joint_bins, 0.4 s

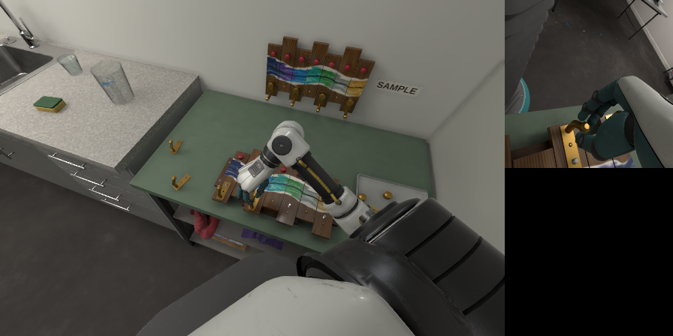R joints -1 31 124 72 -100 -57, 324 -209 94, 0 4 -100, 3 100 4, 14, tips 15 31 124, 24 59 126, 6 61 126, -10 43 56, -22 41 51. Torso joints 441. Base. Head -31 54. Camera 53 -43 685, 50 -30 -81, -52 -85 0

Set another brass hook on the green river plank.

154 111 125 125 108 137 83 128 126 128 127 132 128 128 132 128 128 126 133 128 126 132 128 128 128 128 128 128
